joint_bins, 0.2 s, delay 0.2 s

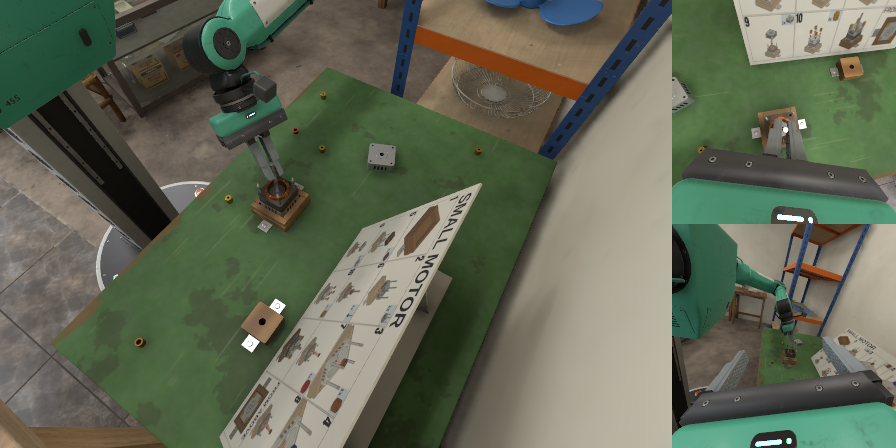R joints -26 49 44 133 -37 75 -82, 323 -309 329, 14 99 -7, 90 -10 42, 110. L joints 80 42 -98 132 -135 76 78, 486 96 120, 48 -18 -86, -33 -94 1, 7. Torso joints 637. Base. Camera 795 -177 617, -27 42 -87, 84 54 0

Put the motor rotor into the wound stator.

128 128 128 128 128 128 128 255 128 127 128 128 126 129 129 56 128 128 128 128
